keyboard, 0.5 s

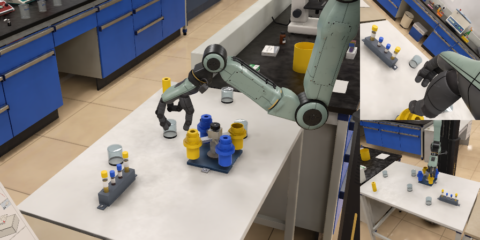R -37 759 1427, 0 100 0, -96 0 28, 45, tips 19 24 149, 31 88 150, 8 88 150, -13 49 79. Base. Camera 1755, -1 46 89, 100 3 0

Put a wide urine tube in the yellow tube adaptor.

> a98 f2 s44 q4 x1
